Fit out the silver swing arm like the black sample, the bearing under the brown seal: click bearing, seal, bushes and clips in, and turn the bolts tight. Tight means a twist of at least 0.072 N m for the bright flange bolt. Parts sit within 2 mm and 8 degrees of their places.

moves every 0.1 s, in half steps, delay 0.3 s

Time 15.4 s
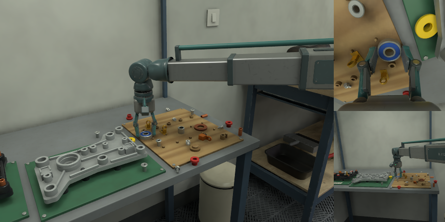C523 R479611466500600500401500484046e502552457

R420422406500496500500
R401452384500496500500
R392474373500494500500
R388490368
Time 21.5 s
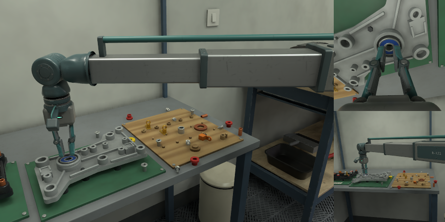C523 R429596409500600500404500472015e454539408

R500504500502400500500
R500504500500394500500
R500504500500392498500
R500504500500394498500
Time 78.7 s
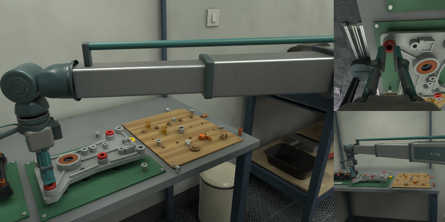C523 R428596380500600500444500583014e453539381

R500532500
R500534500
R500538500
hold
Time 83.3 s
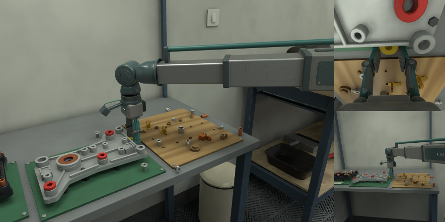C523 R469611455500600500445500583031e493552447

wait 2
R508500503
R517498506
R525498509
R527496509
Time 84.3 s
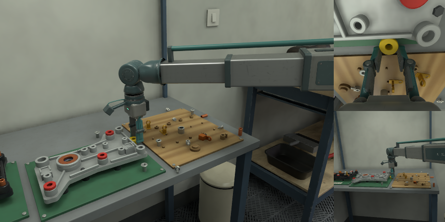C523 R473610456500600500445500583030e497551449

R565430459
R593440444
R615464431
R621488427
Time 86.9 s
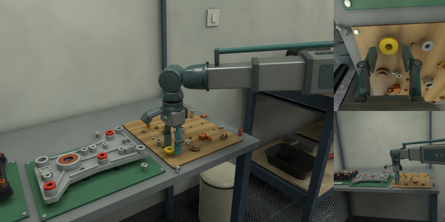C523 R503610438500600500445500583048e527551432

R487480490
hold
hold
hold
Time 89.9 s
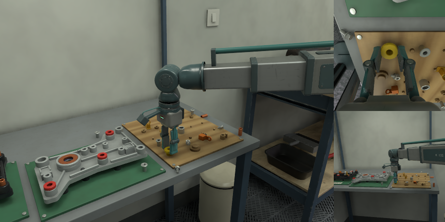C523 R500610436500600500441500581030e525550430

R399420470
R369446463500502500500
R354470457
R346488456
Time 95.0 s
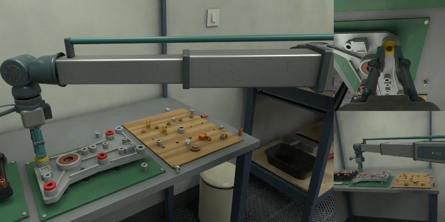C523 R410597410500600500444500583013e435540409

R500518500
R500524500
R500528500
R500532500
R500540500
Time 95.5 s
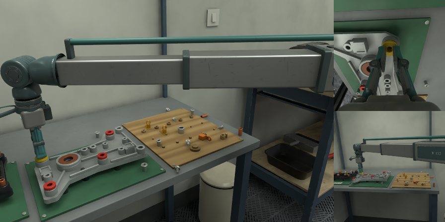C523 R410598410500600500444500583014e435541409

hold
hold
hold
R500526500
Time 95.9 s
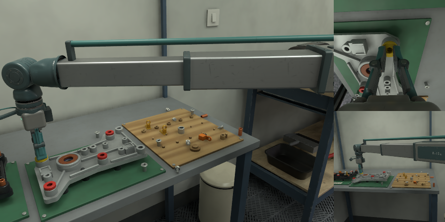C523 R410599410499600500444500583014e435542409

R500508500500500498512
R504474502498500498500
R513436506496496498500
R546406519488488499500
R583402534480478500500
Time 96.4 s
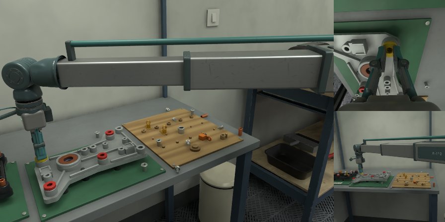C523 R410599410500600500444500583016e435541409

R615440549472468501500
R634476558467464504500
R644506559465460506500
R648518561463460508500
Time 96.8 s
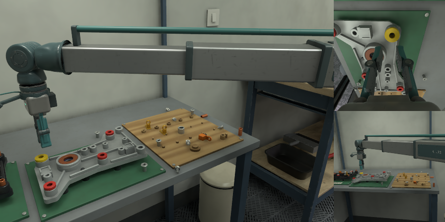C523 R416587413501600495440505580026e440531414

R648526561463460508500
R648528561463460510500
R648528561462462512500
R646528561462462514500
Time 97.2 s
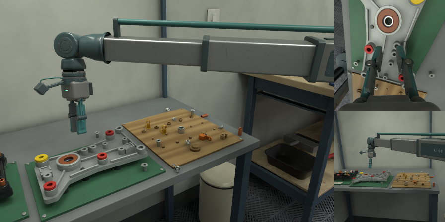C523 R438585422501597476424516563026e462531431

R648528561462464516500
R646528561464464518500
R648526561463466520500
R648526561463466522500
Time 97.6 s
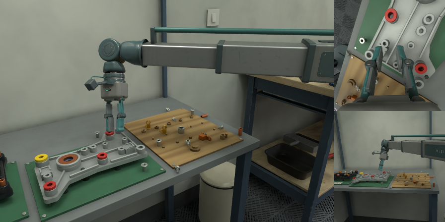C523 R462589432502590456411522541026e485538450

R648528563463468522500
R644530561463468524500
R634532558465472524500
R619534550469476523500
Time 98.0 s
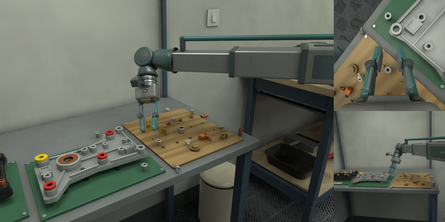C523 R487594442502579439403517518026e508547466

R588532536478482516500
R560530523487488511500
R529520513493494505500
R513512506
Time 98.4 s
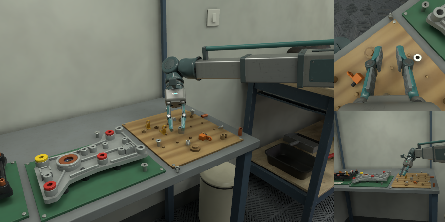C523 R511600452503565424400504499026e532561483

hold
hold
hold
R498512502
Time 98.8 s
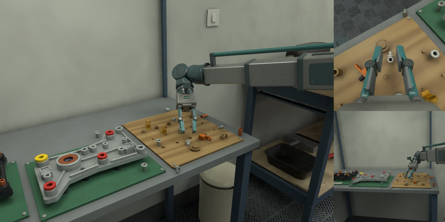C523 R517603454504561421400500495026e535564485

R498526502
R498542502500502500500
R498550502
R500544502
R500532502
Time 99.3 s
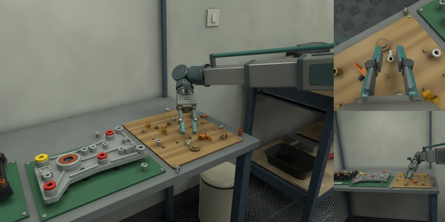C523 R517605454504561421400500495026e535565485

hold
hold
hold
R500500500502500500474
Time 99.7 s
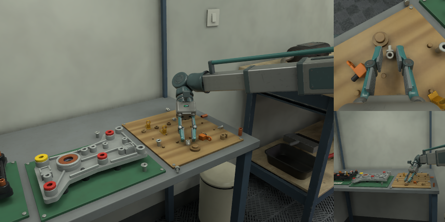C523 R517612455503561421400500496026e535572486

hold
hold
hold
hold
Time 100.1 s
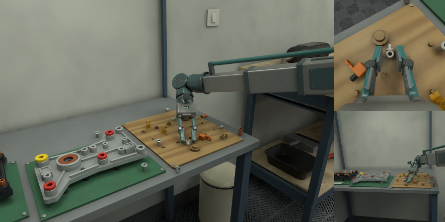C523 R517612455503562421400500496025e535572485

hold
hold
hold
hold
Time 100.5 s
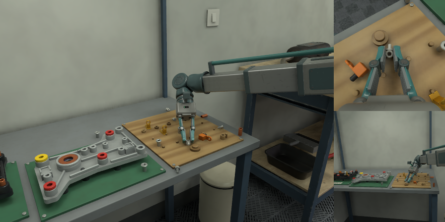C523 R517612455503562422400500496014e535572485

hold
R498486498
R494470497500498504500
R477442491503488523500
R453426485509476547500
R424428475518462574500
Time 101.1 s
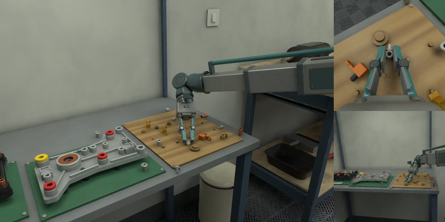C523 R516611454503562422400500496014e535571485

R403444469523452595500
R391466465530444606500
R385478465534440609500
R385486465540436607500
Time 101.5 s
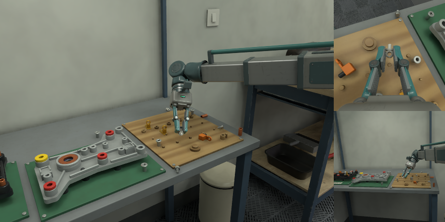C523 R508601452497567426405474481014e532561482

R384488462546434604500
R385490465553434603500
R386492463557434599500
R385492465561434596500
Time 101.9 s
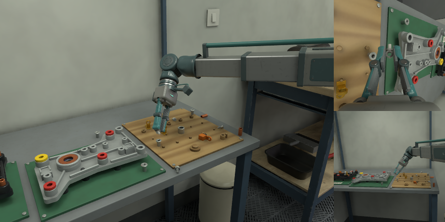C523 R490597446478573435448435445014e525553473

R385492465566434592500
R389496465569436586500
R397500468568442578500
R418510475555454561500
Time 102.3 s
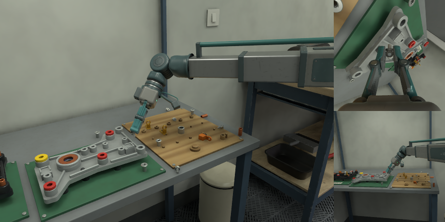C523 R471595440459575448510446416014e518551462

R444516481539468543500
R469516490524482523500
hold
hold
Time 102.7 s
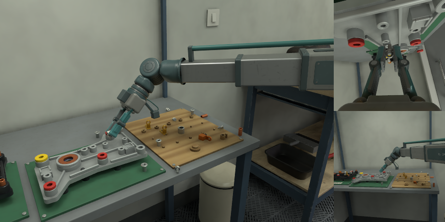C523 R455595436443571458551490414014e511552452

hold
hold
R502508502500500502500
R502516502
R500522502498500502500
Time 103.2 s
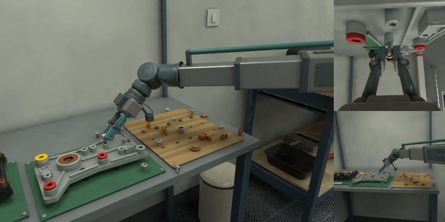C523 R452597435441570460556500417014e510555449

R500522500
R500518500
R500510500500500500500
hold
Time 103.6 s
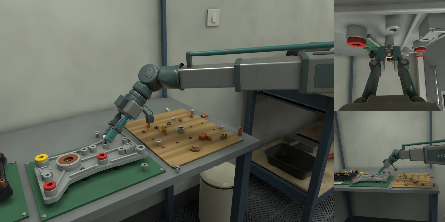C523 R452599435440569460556501417014e510557450

hold
R500506500500500498511
hold
hold
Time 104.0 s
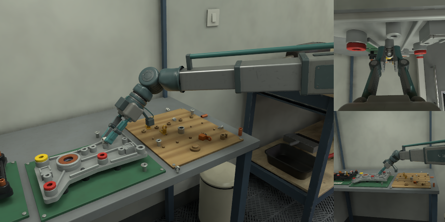C523 R452600435439569460556500417014e510558450

hold
R500496500
R500488500
R500476500502500498500
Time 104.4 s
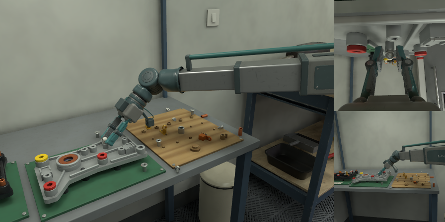C523 R452601435440569460556500417025e510559450

R498462498510500487500
R494454495519500472500
R491464493536500448500
R489482493548500429500
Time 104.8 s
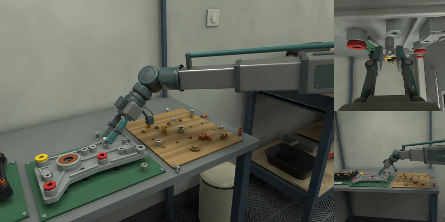C523 R453598435441571461556500417025e509555449

R489494493553500422500
R488498497553502424475
R490498497543502439500
R494498497531502455500
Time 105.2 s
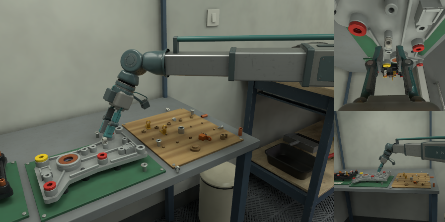C523 R451594434464590475556500417025e499544443

R496500498519500474500
R498502500
R500510500
R500520500500500498500
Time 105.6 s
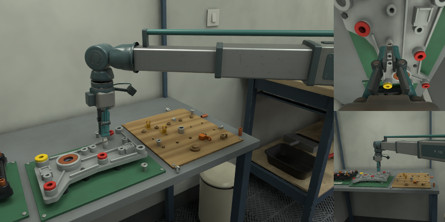C523 R450594433496600497555500417002e478537431

R500528500
R500532500
R500532500
R500538500
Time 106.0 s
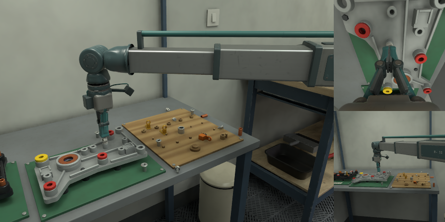C523 R450595433499600500556500417000e475538429

R500540500
hold
hold
R500524502
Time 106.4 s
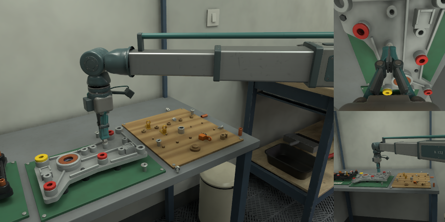C523 R450597433499600500556501417000e474540429

R500506502500500498520
R503468508500498498500
R510430519502492500500
R528408554508478503500
R546414588515462506500
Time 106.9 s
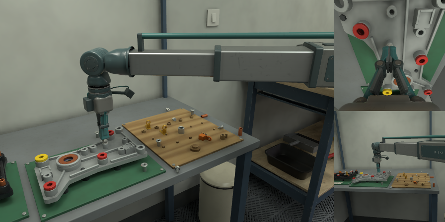C523 R450597433499600500556500417000e474540429

R561454620521450506500
R569492639525442507500
R574518645528438505500
R576532648530438501500
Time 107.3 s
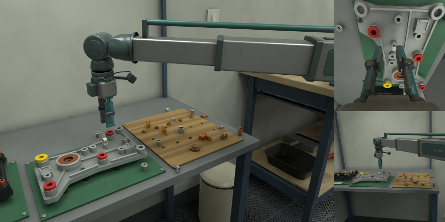C523 R453585440498600503564504423026e479529433

R576538648530438499500
R576540646532440498500
R576540648532440498500
R576540648535440496500
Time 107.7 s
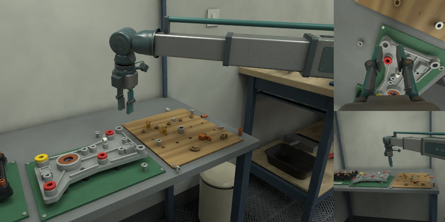C523 R465585463491598516585516450026e494530447

R576538648535440492500
R576540646535442490500
R576538646538442488500
R574538643538444486500
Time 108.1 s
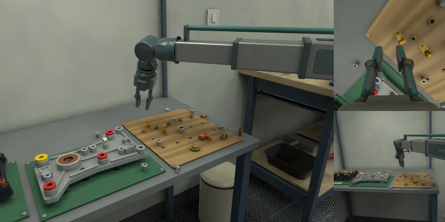C523 R477592487485594529597520484026e509538461

R571536637536448486500
R563532622532454486500
R550526594525466489500
R533516566519476492500
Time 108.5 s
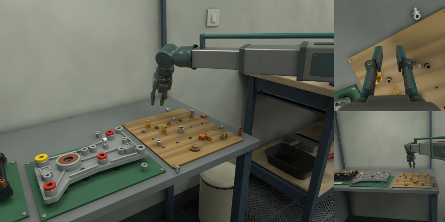C523 R491599513478588543596512524026e527549478

R518510536
R508504517
hold
hold
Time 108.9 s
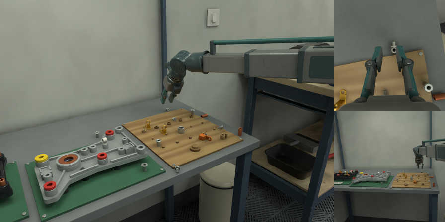C523 R499603529474583550590502543026e535554486

hold
R500506498510500503496
R500514498519500508500
R502528496536500516500
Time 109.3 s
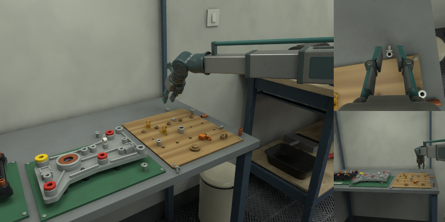C523 R500603530474582551590501544026e535554487

R502538496548500524500
R501548494540498521500
R499550494525496513500
R498540496
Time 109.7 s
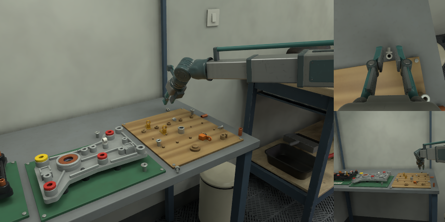C523 R500607530469571564590499544022e538563480

R500528500504500502478
hold
R500506500500500500500
R500502500
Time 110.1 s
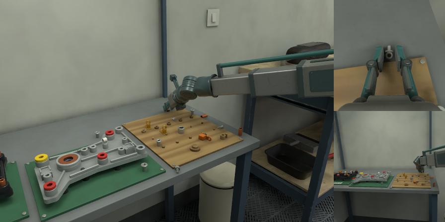C523 R500613529464562570589500545022e541572476

hold
hold
hold
hold
